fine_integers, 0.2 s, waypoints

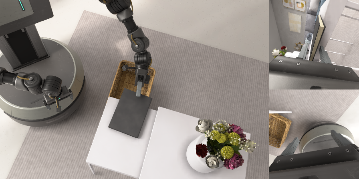R 309 53 411, 0 0 -100, 0 -100 0, 110. L 489 394 513, 81 -59 0, 0 0 -100, 38. Camera 872 53 1759, -31 25 -92, 48 87 8
30884,5324,41051,-31392,-20,11,11000,48927,39441,51335,-8398,16507,-16566,3773

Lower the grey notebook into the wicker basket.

30874,5348,41024,-31392,-20,26,11000,50057,38587,51360,-8318,16603,-16655,3873
